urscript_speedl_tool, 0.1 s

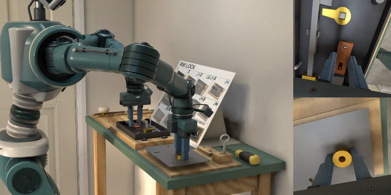R 112 448 1334, 0 100 1, 39 1 -92, 34. L -43 432 1661, 0 100 0, -92 0 -39, 23. Base. Camera 477, 0 20 98, 100 0 0

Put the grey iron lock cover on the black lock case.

speedl(in_tool([0.000, 0.000, 0.000, 0.00, 0.00, 0.00]), a=5) # right
rq_move(201) # right
speedl(in_tool([0.000, 0.000, 0.000, 0.00, 0.00, 0.00]), a=5) # left
rq_move(226) # left
set_base([0.000, 0.000, 0.00])
